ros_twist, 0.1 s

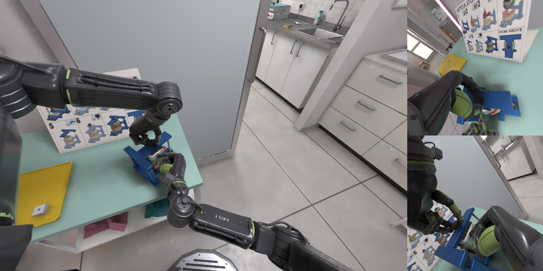R 431 186 103, 52 83 -20, 85 -53 0, 0, tips 21 44 81, 19 40 121, 6 44 74, -10 40 66, -22 39 60. L 459 220 149, -1 -1 -100, -8 -100 1, 24, tips 15 -24 124, 24 -62 126, 6 -63 126, -10 -41 66, -21 -39 60. Base. Camera 103 7 568, 69 4 -73, 7 -100 0

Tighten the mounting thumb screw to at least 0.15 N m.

right_twist: {linear: {x: 0.000, y: 0.000, z: 0.000}, angular: {x: 0.00, y: 0.00, z: 0.00}}
right_gripper: {position: 0.000}
right_thumb: {thumb_x: 0.000, thumb_y: 0.000, thumb_z: 0.000}
right_index: {index_x: 0.000, index_y: 0.000, index_z: 0.000}
right_middle: {middle_x: 0.000, middle_y: 0.000, middle_z: 0.000}
right_ring: {ring_x: 0.000, ring_y: 0.000, ring_z: 0.000}
right_little: {little_x: 0.000, little_y: 0.000, little_z: 0.000}
left_twist: {linear: {x: 0.002, y: -0.004, z: -0.009}, angular: {x: -0.04, y: 0.00, z: -0.69}}
left_gripper: {position: 0.006}
left_thumb: {thumb_x: 0.005, thumb_y: -0.057, thumb_z: -0.016}
left_index: {index_x: -0.001, index_y: 0.025, index_z: -0.011}
left_middle: {middle_x: 0.000, middle_y: 0.028, middle_z: -0.009}
left_ring: {ring_x: 0.000, ring_y: 0.001, ring_z: -0.020}
left_little: {little_x: -0.001, little_y: 0.000, little_z: -0.010}
cmd_vel: {linear: {x: 0.000, y: 0.000}, angular: {z: 0.00}}
